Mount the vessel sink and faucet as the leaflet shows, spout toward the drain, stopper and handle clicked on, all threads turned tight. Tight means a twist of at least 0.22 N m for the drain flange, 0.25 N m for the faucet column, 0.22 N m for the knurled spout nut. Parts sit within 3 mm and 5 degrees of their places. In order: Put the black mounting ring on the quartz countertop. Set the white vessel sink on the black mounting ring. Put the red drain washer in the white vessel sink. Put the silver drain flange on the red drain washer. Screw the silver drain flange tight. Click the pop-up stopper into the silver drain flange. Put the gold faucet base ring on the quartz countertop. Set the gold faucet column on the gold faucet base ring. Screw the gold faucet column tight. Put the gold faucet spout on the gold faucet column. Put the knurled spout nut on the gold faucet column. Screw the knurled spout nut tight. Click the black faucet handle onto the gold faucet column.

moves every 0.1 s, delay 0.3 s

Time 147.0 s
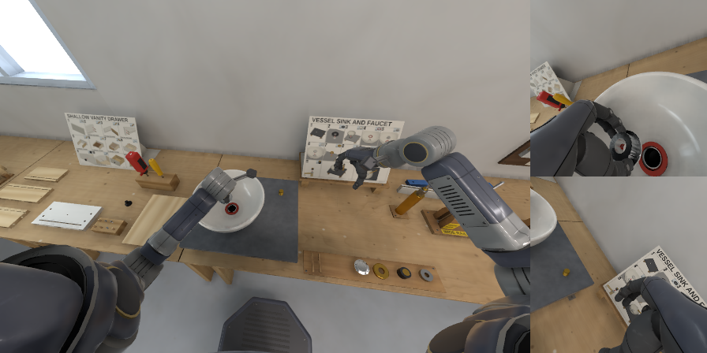C549 R568609345500600500464500593070t515504625i523589626m506589625r490540566l479539560e619588262 L462641348500600500545500411034t514478624i523430625m506429625r490457556l478458550e420623277

L508524497
L507523497e504506490
L505519498501500500500e502504492
L502514498e502503493
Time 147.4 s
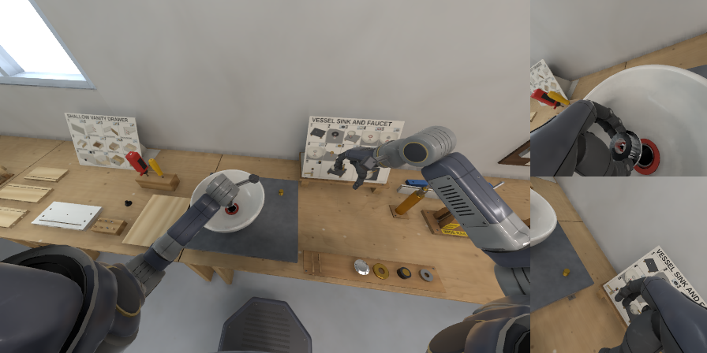C549 R568609345500600500464500593070t515504625i523589626m506589625r490540566l479539560e619588262 L465648347501600500545500411034t514478624i523430625m506429625r490457556l478458550e422625273

L500511498e502502495
L499507499
L499504499
L500502499t504471491
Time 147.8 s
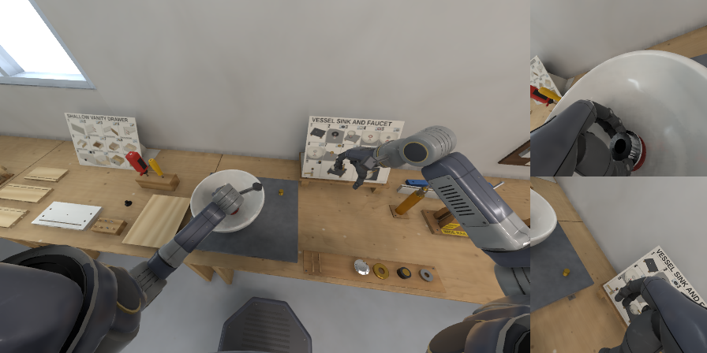C549 R568609345500600500464500593070t515504625i523589626m506589625r490540566l479539560e619587262 L466656347501600501545501411034t514478624i523430625m506429625r490457556l478458550e424627269

hold
hold
L500501499500510500500t506459483i498521493m500521491l500500501
L500501500500522500500t507453478i497524491m500524489e484497488
L500501500501535500500t507451477i497526491m499525489e470489487
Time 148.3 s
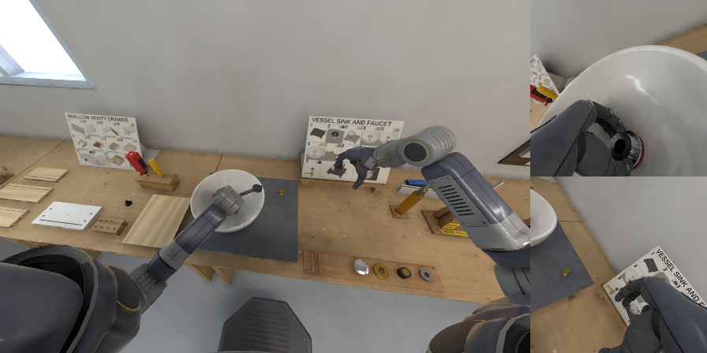C549 R568609345500600500464500593070t515504625i523589626m506589625r490540566l479539560e619588262 L466657347501600502545501411034t514478624i523430625m506429625r490457556l478458550e424628268

L500501500501545500500
L500501500501549500500
L500501499501550500500
L500501499501548500500
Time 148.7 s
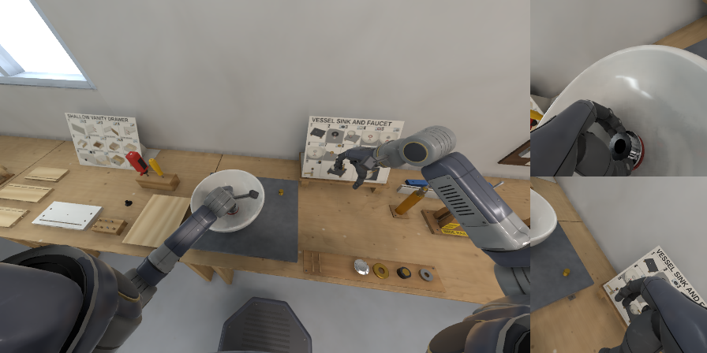C549 R568609345500600500464500593070t515504625i523589626m506589625r490540566l479539560e619588262 L466657347501600501516501401033t515478624i523431625m506430625r490457556l478458551e417626265

L500501499500545500500
L500501499501543501500
L499501500501542500500t502451476l501500500
L499501500501543500500
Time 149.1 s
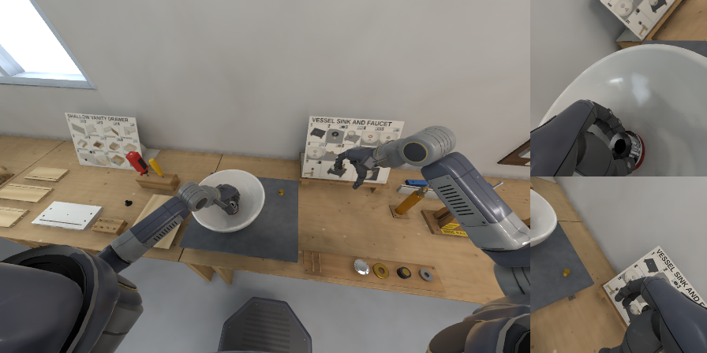C549 R568609345500600500464500593070t515504625i523589626m506589625r490540566l479539560e620588262 L467658347501600501446501416032t517478624i522431625m503431625r490457556l478458551e397609269

L500501500501546500500
L500501500501549500500
L500501500501551500500t500451477
L500501501501551500500e528487543
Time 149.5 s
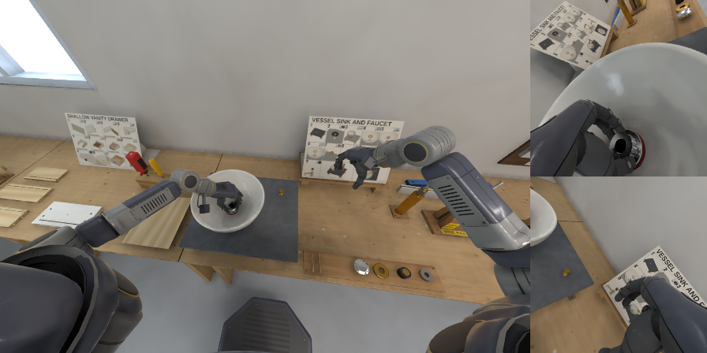C549 R568609345500600500464500593070t515504625i523589626m506589625r490540566l479539560e619588262 L466658347500600501406500465032t518478624i522430625m503432625r490457556l478458551e392596281

L500501501501550500500
L500501501501550500500
L501501501501550500500t499452476e540484537
L501500501501546501500
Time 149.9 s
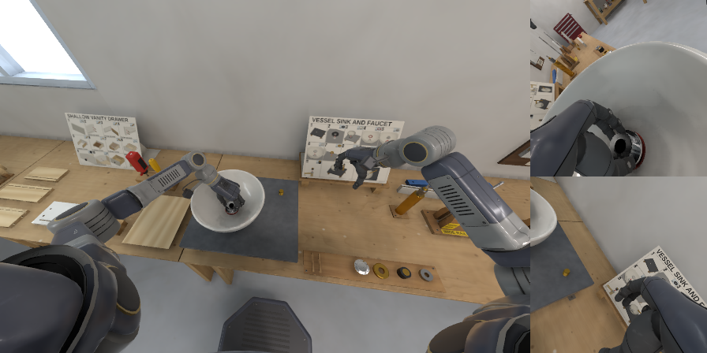C549 R568609345500600500464500593070t515504625i523589626m506589625r490540566l479539560e620588262 L466658347500600501404500529032t518478624i522430625m503431625r490457556l478458551e402593297

L501500501501537501500
L502500501500525500500
L502500501500512500500
hold
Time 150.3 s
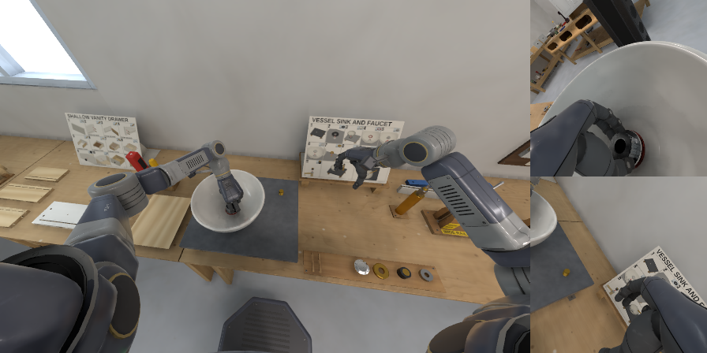C549 R568609345500600500464500593070t515504625i523589626m506589625r490540566l479539560e620588262 L466658347501600502456499590032t516478624i522430625m503431625r490457556l478458551e417587311

Lt500452477m502525488
hold
Lt499469489i499517495m502516494
L503500500t501495499i500503499m500504499
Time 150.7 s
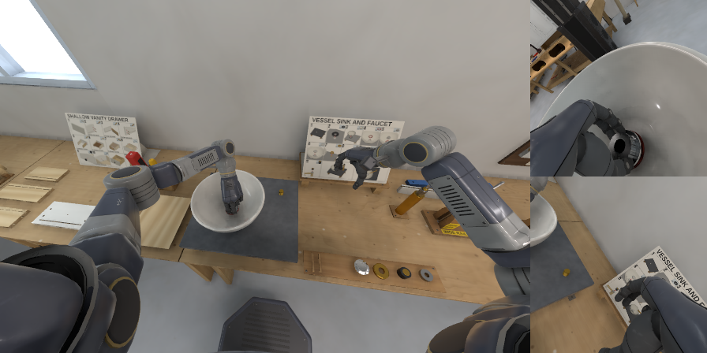C549 R568609345500600500464500593070t515504625i523589626m506589625r490540566l479539560e620588262 L466658347500600501477500597032t515478624i522430625m503430625r490457556l478458551e422586314

L502500500500499500500t502501500i499499500m499500500
Lt502502500i499497500m499499500
L501499500500495500500t501503500i499497500m499497500
L501499499500484500500t500507500i500495500m499495500r500501501l500501501e491501496
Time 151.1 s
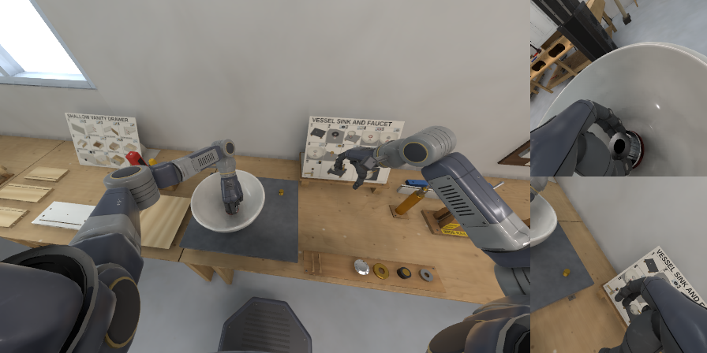C549 R568609345500600500464500593070t515504625i523589626m506589625r490540566l479539560e620588262 L466658347500600501477500597034t513478624i523430625m505429625r490457556l478458551e422586314

L500499499500472500500t500510500i501488500m501488500r500500503l500500503
L498499499500459500500t500507500m502492500r500501504l500501504
L499499498500450499500t500503500i501496500m503497500r500502507e462514469
L499499498500447500500t500499500i501502500l501502505
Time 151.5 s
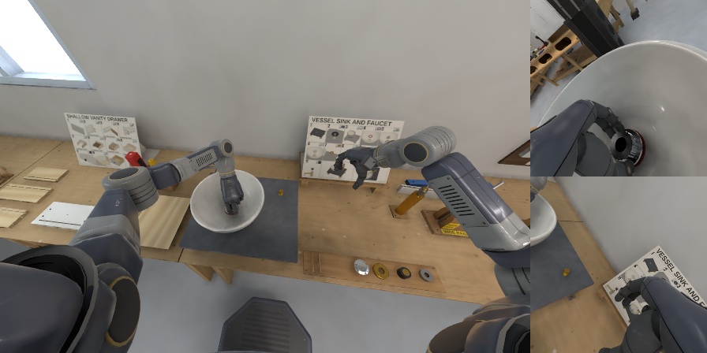C549 R568609345500600500464500593070t515504625i523589626m506589625r490540566l479539560e619588261 L466658346500600500466500594042t515483624i522425625m503425625r490457556l478458551e420586313

L499499498500447500500r500501504l501502503e465514459
L500499499500447500500r500500502l501501503
L501499499500448500500r500500502l500500502e475510459
L501500499500450500500
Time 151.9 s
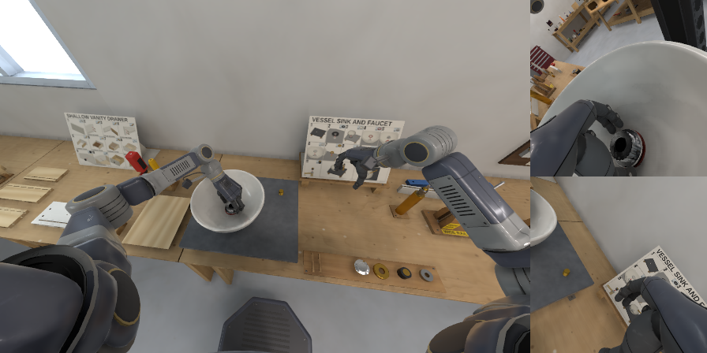C549 R568609345500600500464500593070t515504625i523589626m506589625r490540566l479539560e620587261 L466657346500600500413500550056t515489624i523417626m506418625r490460563l478460556e405591300

L500500499500453500500e490514466
L500499499500456499500
L501499499500458499500e504522475
L501500499500458500500
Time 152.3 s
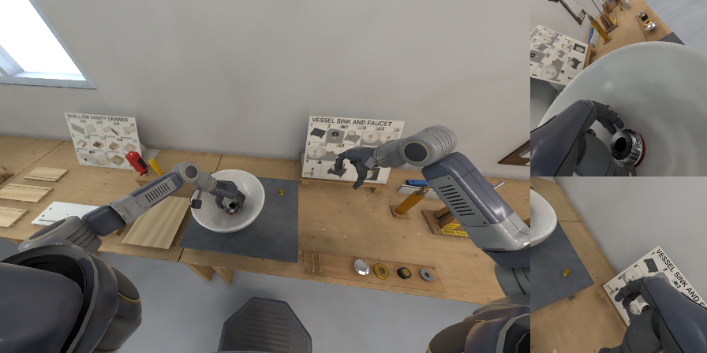C549 R568609345500600500464500593070t515504625i523589626m506589625r490540566l479539560e620587262 L466658347499600500404499473054t515488624i524418626m506419625r490460566l479461559e393596283

L500500499500455501500
L499499500500452501500
L499499500500449501500
L499500500500447501500
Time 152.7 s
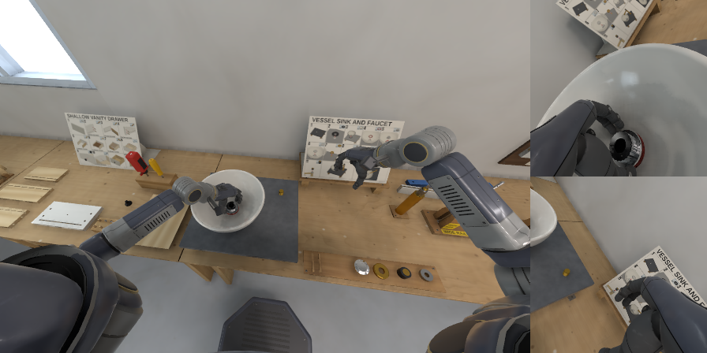C549 R568609345500600500464500593070t515504625i523589626m506589625r490540566l479539560e620588262 L467658346501600500439500420054t515488624i524418626m506419625r490460566l479461560e395606270

L499501499500446501500e550524514
L498503498499446501500
L498502498499446501500e536502538
L499502498499449501500
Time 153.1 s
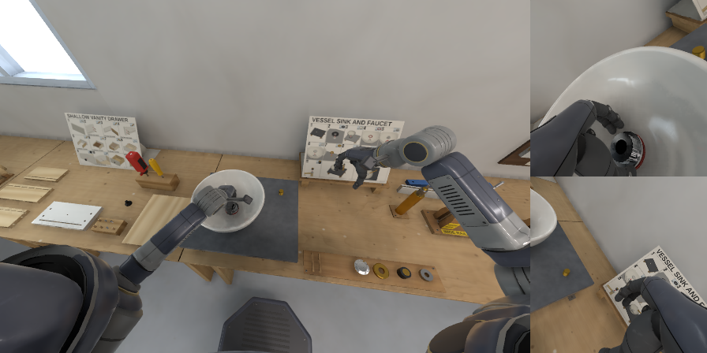C549 R568609345500600500464500593070t515504625i523589626m506589625r490540566l479539560e620587262 L467657347501600500501500400054t515488624i524418626m506419625r490460566l479461560e414624266

L500500499499459501500
L500500498499471501500
L500499498499485500500
hold
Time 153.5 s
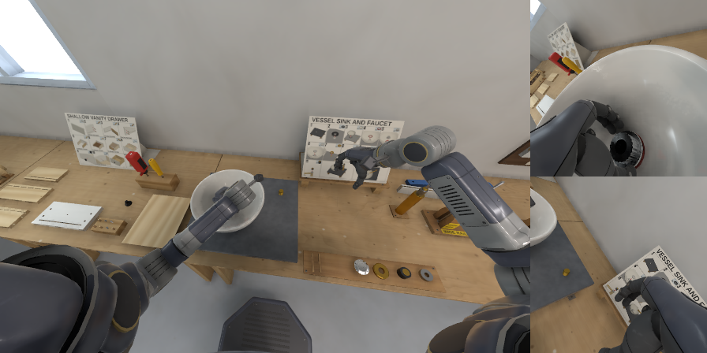C549 R568609345500600500464500593070t515504625i523589626m506589625r490540566l479539560e619587262 L466657347501600501579500439054t515488624i524418626m506419625r490460566l479461560e430626279

L499499499500500500500
L499500499
Lt500495500i500505500m500505500
hold
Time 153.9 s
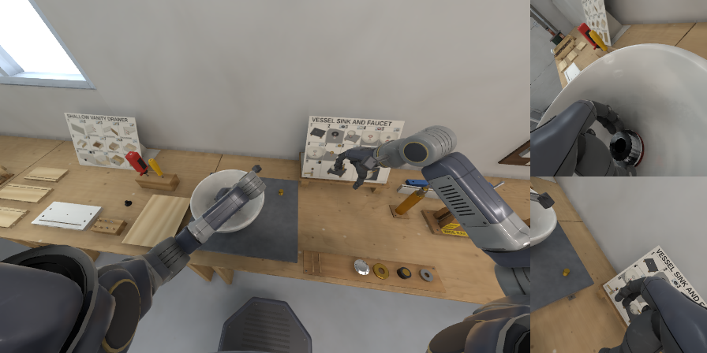C549 R568609345500600500464500593070t515504625i523589626m506589625r490540566l479539560e619587261 L466657346501600500593499462054t515488624i524418626m506419625r490460566l479461560e435625284

L499500499500501500500t500495500i500505500m500505500
L499500499500502500500t500496500i500506500m500505500
L499499499500502500500t500496500i500506500m500505500
L499499499500502500500t500496500i500506500m500505500
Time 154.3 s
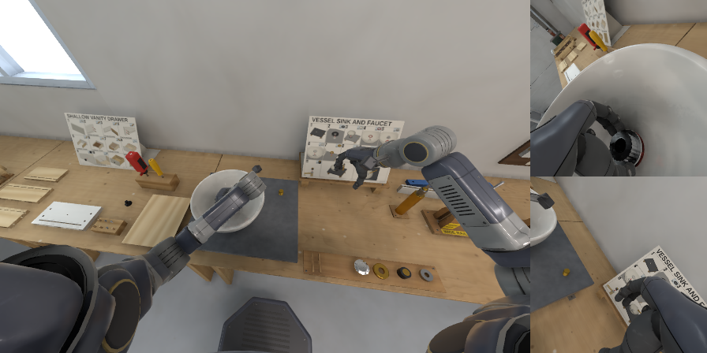C549 R568609345500600500464500593070t515504625i523589626m506589625r490540566l479539560e619587262 L466657347500600500592500462046t515484624i524423626m506423625r490460566l479461560e435625284

Lt500496500i500506500m500505500
L500500499500501500500t500499500i500502500m500501500
L500500499500502500500t502479495i499511497m500509496r500500498l500500499
Lt504462486i497519493m500518492r500500497l500500497
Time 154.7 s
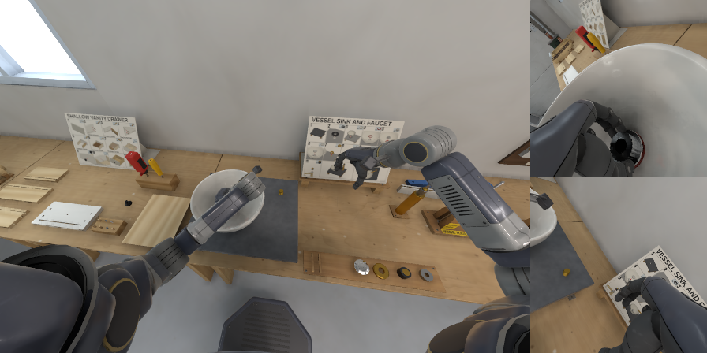C549 R568609345500600500464500593070t515504625i523589626m506589625r490540566l479539560e619588262 L466657347500600500591500459038t515481624i524428626m506428626r490460566l479461560e435625284

L500500499500502500500t506452478i497525490m499523489l501500497
Lt506454479i497525491m499522490r500500497
L499499499500504500500t505460484i497523493m500520492r500500497l501499498
L499499499500513500500t504466488i497520494m501517494l501500498e490501493
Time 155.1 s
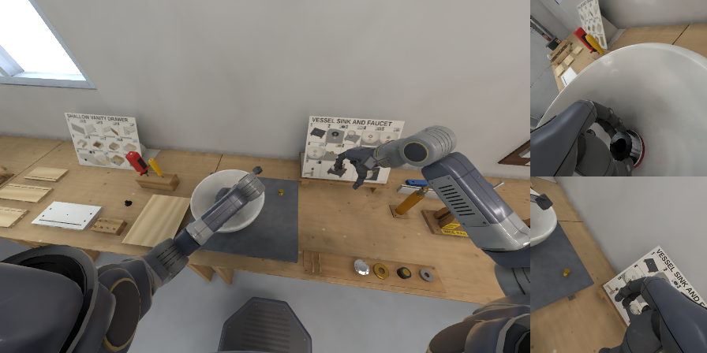C549 R568609345500600500464500593070t515504625i523589626m506589625r490540566l479539560e619587262 L466657347500600500591500458034t515479624i524430625m506430625r490460564l478461558e435625283

L499499500501525500500r500500497l500500498
L499499500501538499500l500500498e477505472
L499499500500548499500t504463486i497521494m499518493r500499497l500500498
L500499500500552500500l500499498e468498465
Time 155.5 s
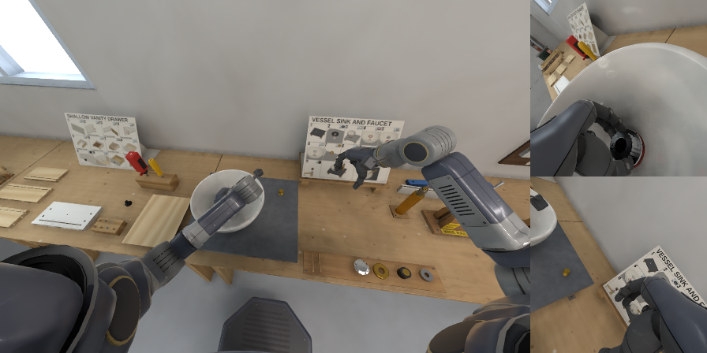C549 R568609345500600500464500593070t515504625i523589626m506589625r490540566l479539560e619587262 L466657346500600500583500444033t515478624i524430625m506430625r490460561l479460555e433625281

L500499500501553500500r500499498l500499498e461488476
L500499500501553500500t504459483i498524492m500520492r499499498
L500499499501552500500t503463486i498521493m501517493l500499499e450468501
L500499499500550499500t504459483i498524492m500520492r499499499
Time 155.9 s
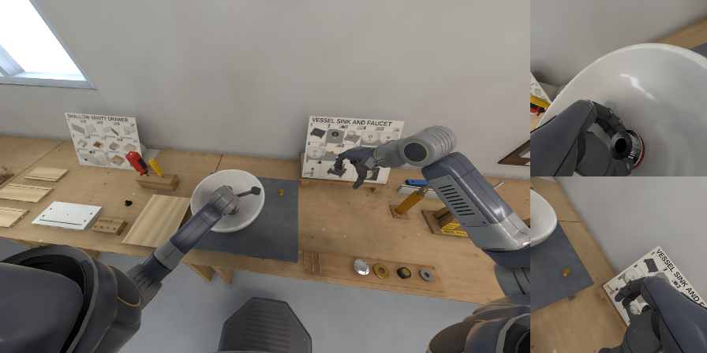C549 R568609345500600500464500593070t515504625i523589626m506589625r490540566l479539560e619588262 L466658347500600499525499403033t515478624i523429626m505430625r490459558l479460552e421627268

L500499499500547499500t506453478i497527491m500523490r500498499
L500499498500545499500
L500499498500543500500
L500499499500543500500
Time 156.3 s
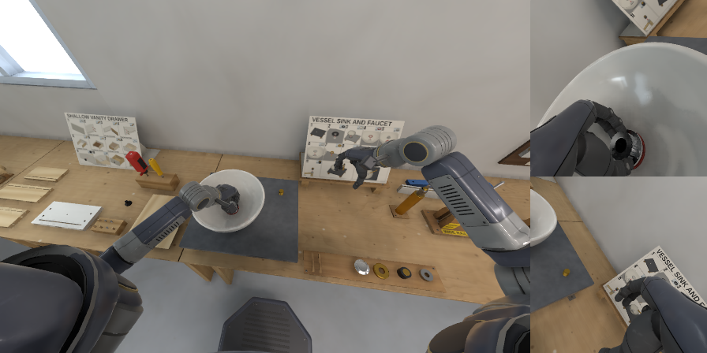C549 R568609345500600500464500593070t515504625i523589626m506589625r490540566l479539560e620587262 L466658346500600499450499413033t515478624i525430625m506430625r490458556l478458551e401613267

L500499499500544500500
L500499499500546499500
L500499498500550499500
L500499498500553500500
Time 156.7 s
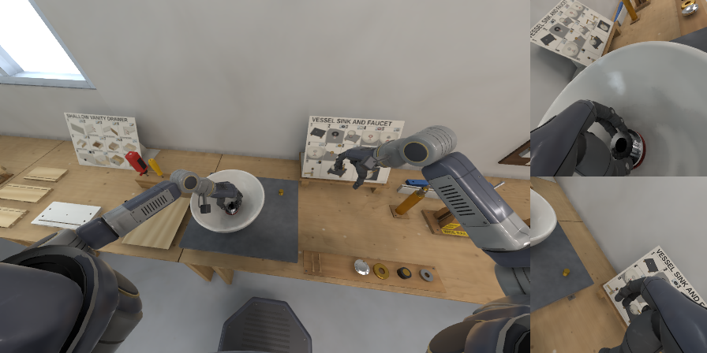C549 R568609345500600500464500593070t515504625i523589626m506589625r490540566l479539560e619587261 L466658346499600500408499462032t514477624i527430626m508430625r490457556l478458551e392598278

L500499498500554500500e532484547
L500499498499553500500
L499499498500553501500t508457481i494524491m498522490
L499499498500551500500t507464486i495521493m498519493l500500499e541484535
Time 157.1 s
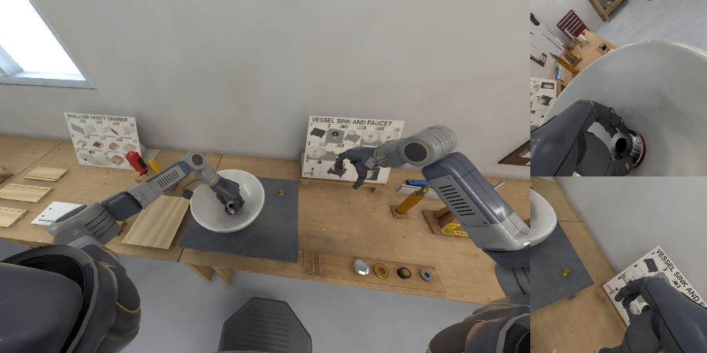C549 R568609345500600500464500593070t515504625i523589626m506589625r490540566l479539560e619587261 L466658346500600501407500536032t514477624i527430626m508430625r490457556l478458551e400595293

L499499499500542500500t507466487i495520493m498518493
L499498499500530500500
L499498499500516500500m499517493
hold
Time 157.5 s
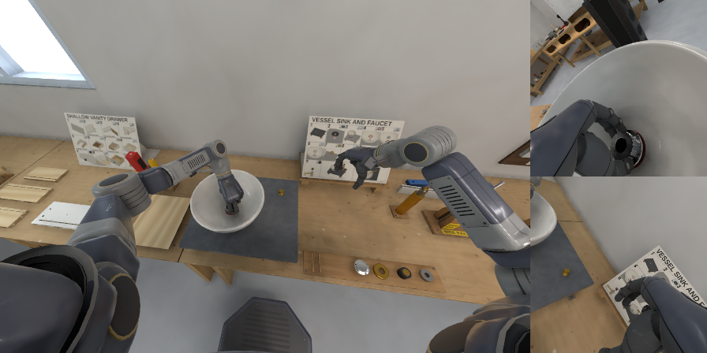C549 R568609345500600500464500593070t515504625i523589626m506589625r490540566l479539560e619587261 L466658346500600500458500591033t515478624i525430626m507430625r490457556l478458551e416588310

Lt502466488m500516494
Lt502461484i498524492m500518492l500500501
Lt501468489i499519494m500515494
L498499499t500489498i499507499m500505499l501500500
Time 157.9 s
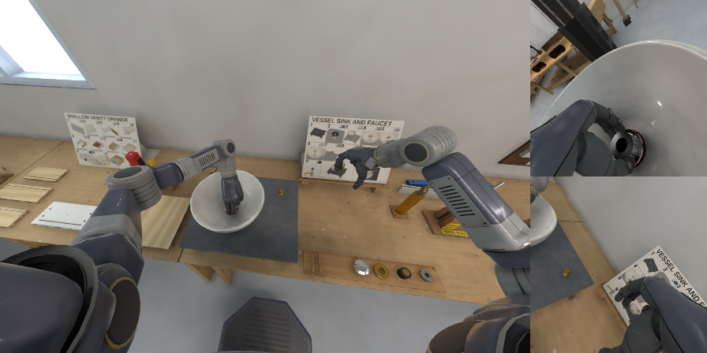C549 R568609345500600500464500593070t515504625i523589626m506589625r490540566l479539560e619587261 L466658346501600500478500598033t518478624i523429626m505431625r490457556l478458550e422586314

L498499499501499500500t501501500i499499500m500499500l500500499
L499499499501498500500t501502500i499498500m500498500
L499500499500496500500t501503500i500497500m500497500
L499500499500487500500t501504500i500496500m500497500
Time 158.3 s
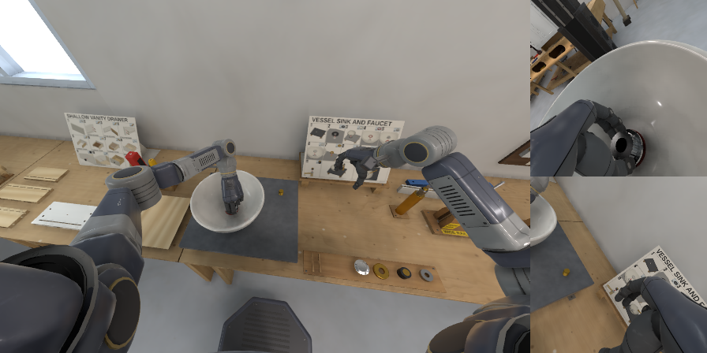C549 R568609345500600500464500593070t515504625i523589626m506589625r490540566l479539560e619587261 L466658346500600500478500598034t517479624i523428626m505430626r490457556l478458551e422586314

L500500499500476500500t499510500i500490500m500489500r500502504l501500501e485504491
L500500499500463500500t498507500i500493500m501491500r500501503l501502505
L499500498500452500500t498504500m501495500r500502506l501503505
L499499498500447499500t498500500r500501503l501502506e461516463
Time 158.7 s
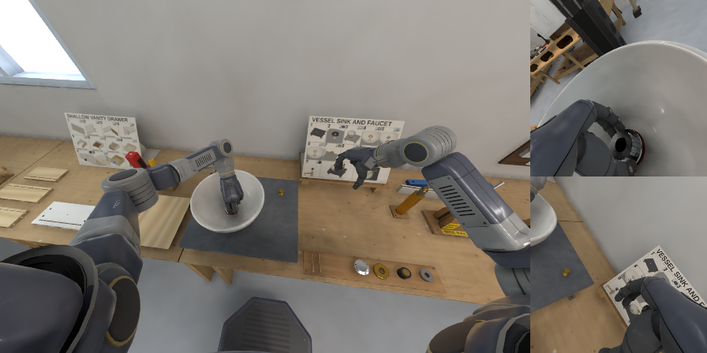C549 R568609345500600500464500593070t515504625i523589626m506589625r490540566l479539560e619587261 L466658347500600500464500593043t518483624i523424626m505426626r490457556l477458550e420587313

L500499499500447499500
L500499499500447500500r500500502l500499503e469514457
L500499499500447500500l500500502
L500499499500449500500r500500502e479508462
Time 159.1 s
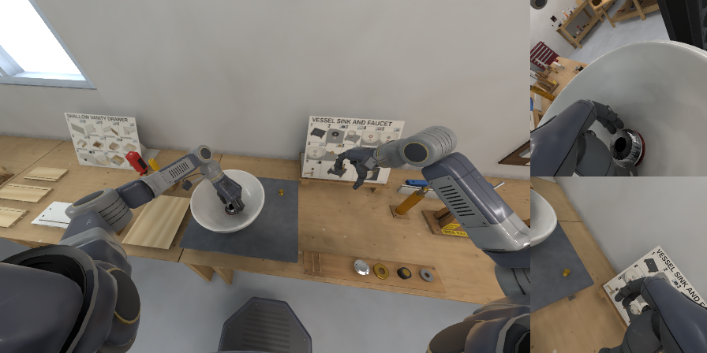C549 R568609345500600500464500593070t515504625i523589626m506589625r490540566l479539560e620588261 L466658347500600500411500546055t516488624i523418626m506419626r490459561l479461556e406592301

L501500498500452500500r500500502l501500501e488513465
L501500498500455499500r500500502e498521467
L501499499500456499500
L500499499500456500500r500501501
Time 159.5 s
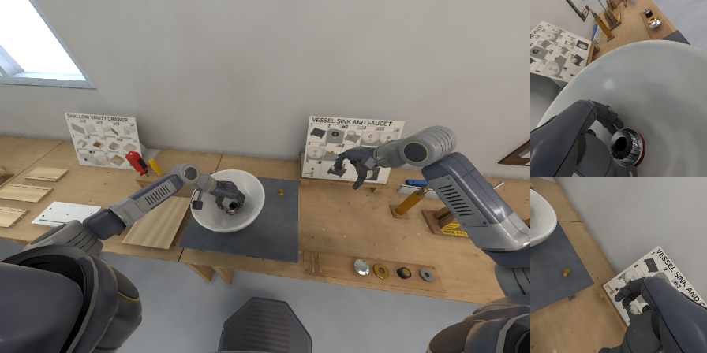C549 R568609345500600500464500593070t515504625i523589626m506589625r490540566l479539560e620588262 L466658347499600500405499470055t515488624i523418626m506419626r490459564l478461559e394597283

L500499500500455500500r500501501e526537479
L500499501500453500500
L499500500500450501500
L499500500499448501500
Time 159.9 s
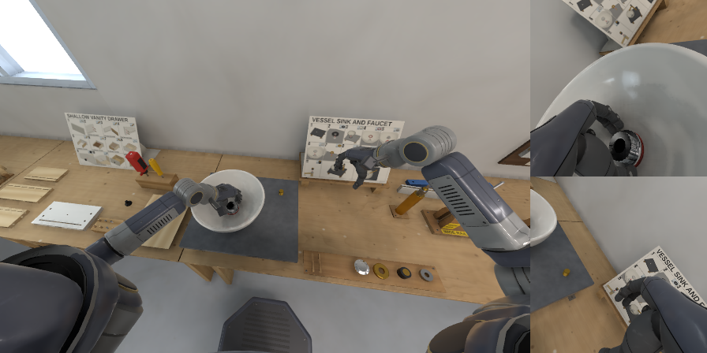C549 R568609345500600500464500593070t515504625i523589626m506589625r490540566l479539560e620587262 L467658346500600500437500422055t515488624i523418626m506419626r490459565l479461559e396607270

L499501499499447501500e548523512
L498502498499448501500
L498502498499449501500e532502536
L499502498499449501500
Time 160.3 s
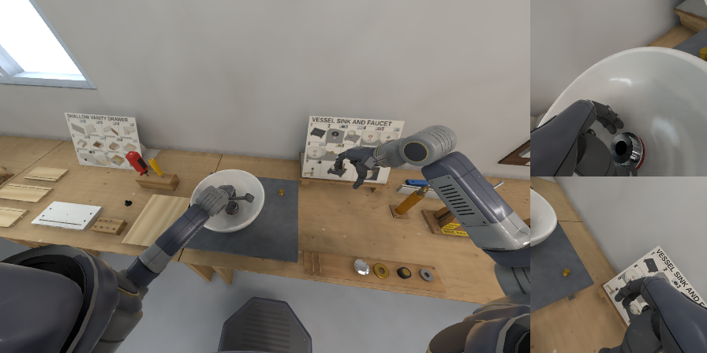C549 R568609345500600500464500593070t515504625i523589626m506589625r490540566l479539560e619587262 L467657347501600501506500400055t515488624i523418626m506419626r490460566l479461559e415625264

L499500498499456501500
L500500498499466501500
L500500498499480501500
L500499498500492500500
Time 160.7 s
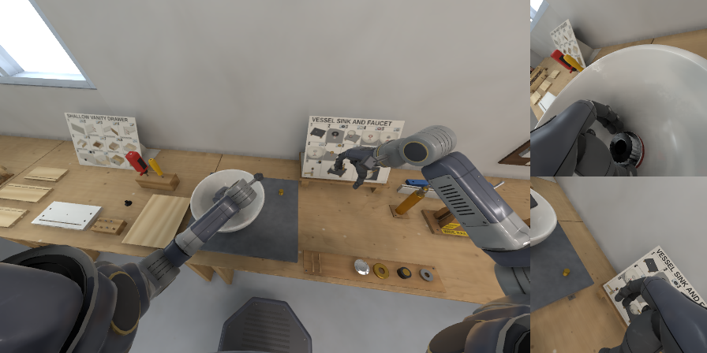C549 R568609345500600500464500593070t515504625i523589626m506589625r490540566l479539560e619587262 L466657347501600501580500440055t515488624i523418626m506419626r490460566l479461559e430627277

hold
hold
hold
hold
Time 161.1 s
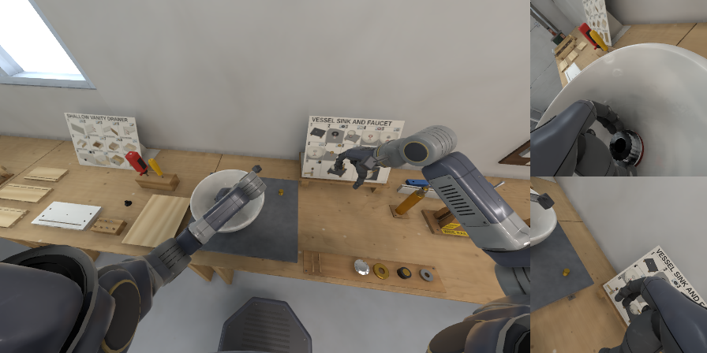C549 R568609345500600500464500593070t515504625i523589626m506589625r490540566l479539560e619587262 L466657346500600501593500463055t515488624i523418626m506419626r490460566l479461559e436625283

L499500500
L499501500
hold
hold
L499499499500501500500t500498500m500502500
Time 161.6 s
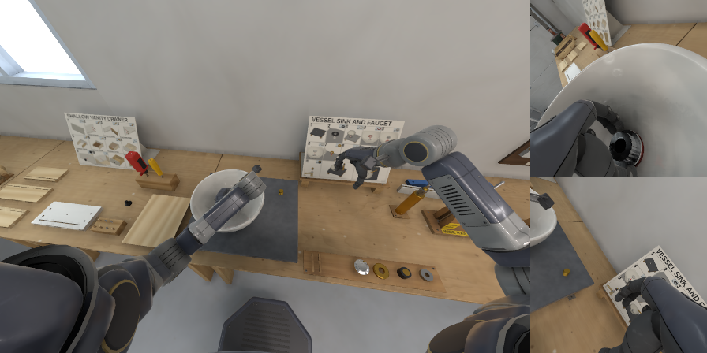C549 R568609345500600500464500593070t515504625i523589626m506589625r490540566l479539560e619587262 L466657347500600501593500463055t515488624i523418626m506419626r490460566l479461559e436625284

L499499499500502500500t500495500i501504500m500506500
hold
L499500499500501500500t500495500i500505500m500506500
L499500499500502500500t500496500i500506500m500506500e497497502
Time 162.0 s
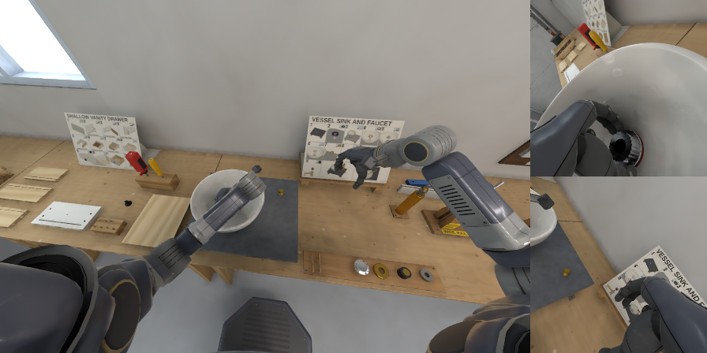C549 R568609345500600500464500593070t515504625i523589626m506589625r490540566l479539560e619587262 L466658347500600500593500462054t515488624i523418626m506419626r490460566l479461559e436625284

L499500499500502500500t500496500i500506500m500501500
L500500499500502500500t499496500i500507499
Lt499501500i500507499m500500499
L500500499500501500500i500506500
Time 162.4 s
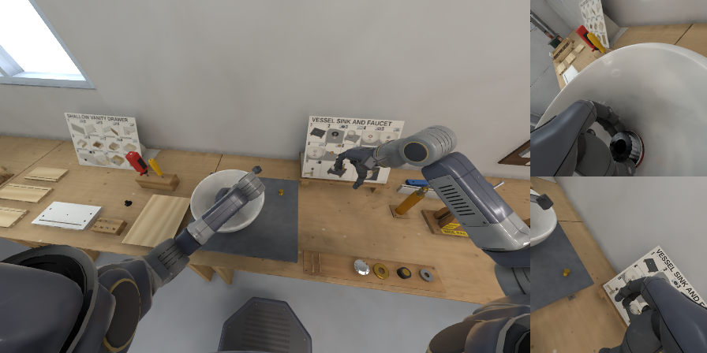C549 R568609345500600500464500593070t515504625i523589626m506589625r490540566l479539560e619588262 L466658347500600500591500459041t516482625i524425626m506426626r490460566l479461559e435625283

L500500499500502500500t501482496i499509498m500510497r500500499l500500499
Lt501487498i499506499m500506499r500500498l500500498
L500500499500503499500t501493499i499504499m500502500
L499500499500512499500t501493499i499506499m500502500r500499498
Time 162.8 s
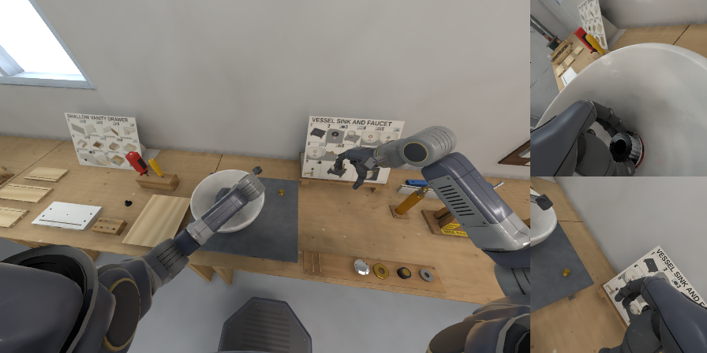C549 R568609345500600500464500593070t515504625i523589626m506589625r490540566l479539560e619588262 L466658347500600500591500458039t515482625i524430626m506426625r490460566l479461559e435625283

L499500499500524500500t500491498m500503499r500499498l500499499
L499500499500537500500t500490498i499507498e480506472
L499500499500547500500t500487498i499509498m500505499l500500499
L499500499500551500500t500486498m500505499r500500499e473502462
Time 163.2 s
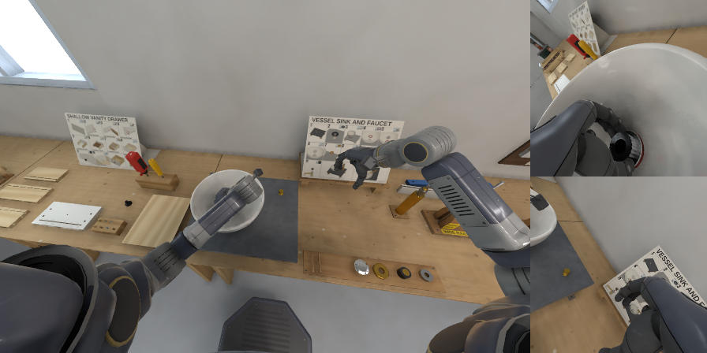C549 R568609345500600500464500593070t515504625i523589626m506589625r490540566l479539560e619588262 L466658347500600500586500450036t515480624i524429626m506428625r490460564l479461557e433626281

L499499499500551499500t500485497i499509498m500506499e466493472
L499499499500552499500t500484497i499509498m500507498
L499500499500552500500t500483496i499510498e450472499
L499500499500550500500t500482496m500508498l501499499
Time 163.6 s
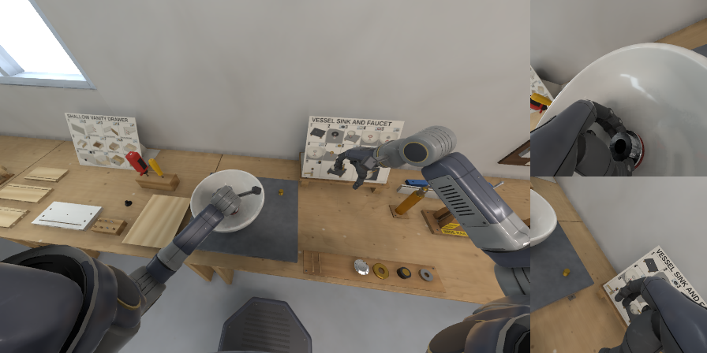C549 R568609345500600500464500593070t515504625i523589626m506589625r490540566l479539560e619588262 L466658347500600500529500404035t516479624i524430626m506429625r490459562l478460556e423628267

L499500499500548499500t500481495i499511497r500500499
L498500499500546499500t501480495m500509497
L498500499500544500500t501479495i498512497
L498500500500544500500t501478495m500510497
